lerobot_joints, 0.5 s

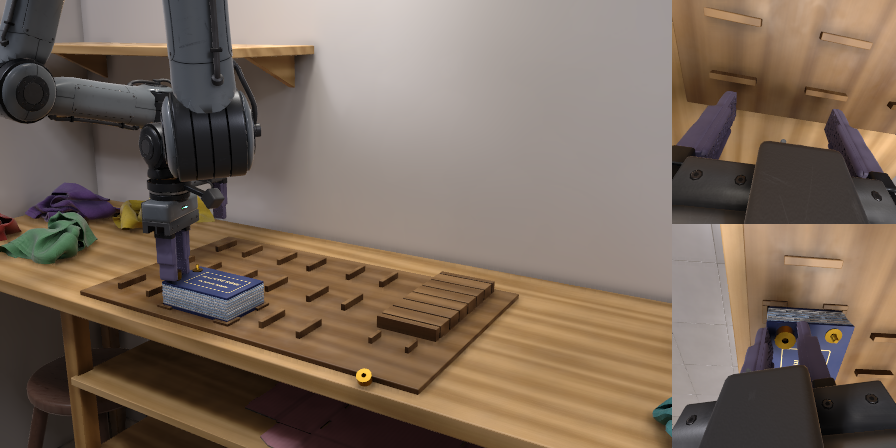R joints 1 6 -74 91 -31 -84 -26, 114 92 70, 0 1 -100, 75 67 0, 28. L joints -25 -5 24 111 -52 -82 -35, 242 310 91, 0 0 -100, -89 -45 0, 94. Torso joints 699. Base. Camera -214 -990 452, 49 83 -27, 86 -51 0
{"right_j1.pos": 1.4, "right_j2.pos": 6.2, "right_j3.pos": -74.4, "right_j4.pos": 90.8, "right_j5.pos": -30.9, "right_j6.pos": -84.0, "right_j7.pos": -26.4, "right_grip.pos": 30, "left_j1.pos": -25.4, "left_j2.pos": -5.2, "left_j3.pos": 24.2, "left_j4.pos": 110.6, "left_j5.pos": -52.3, "left_j6.pos": -82.4, "left_j7.pos": -35.0, "left_grip.pos": 100, "t1.pos": 698.6, "forward.pos": 0.0, "left.pos": 0.0, "turn_left.pos": 0.0}

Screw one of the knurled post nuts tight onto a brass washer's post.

{"right_j1.pos": 7.3, "right_j2.pos": 2.6, "right_j3.pos": -75.2, "right_j4.pos": 85.9, "right_j5.pos": -59.2, "right_j6.pos": -80.9, "right_j7.pos": -56.3, "right_grip.pos": 30, "left_j1.pos": -25.4, "left_j2.pos": -5.2, "left_j3.pos": 24.2, "left_j4.pos": 110.6, "left_j5.pos": -52.3, "left_j6.pos": -82.5, "left_j7.pos": -35.0, "left_grip.pos": 100, "t1.pos": 698.6, "forward.pos": -0.2, "left.pos": -0.2, "turn_left.pos": 0.0}
